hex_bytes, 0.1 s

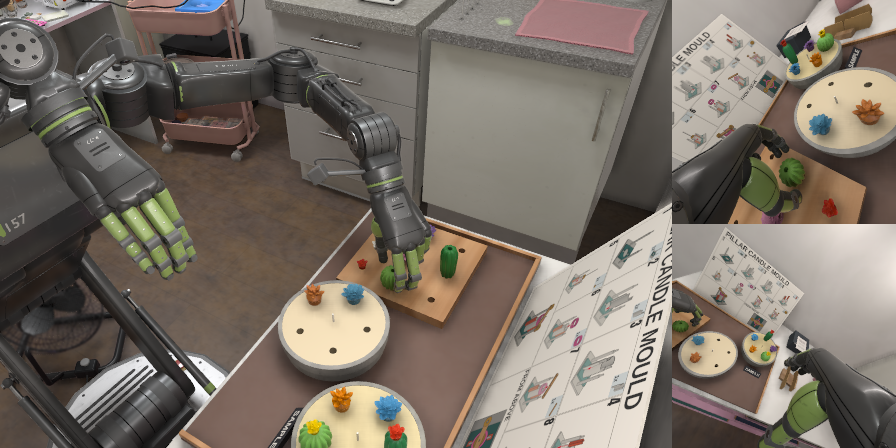R -236 426 474, 0 100 0, 79 0 -61, 96, tips 15 -12 123, 21 106 124, 4 106 125, -13 107 122, -28 104 102. L 56 677 643, -1 100 -1, -40 0 92, 54, tips 15 -12 124, 24 -81 125, 7 -81 125, -10 -40 66, -21 -39 60. Camera 738, -4 66 75, 100 6 0

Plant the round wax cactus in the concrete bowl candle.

8008008008008008000008008008008008008008008008008008008008008008008007FE81F8008008006E0800800800800800800800800800800800800800800800
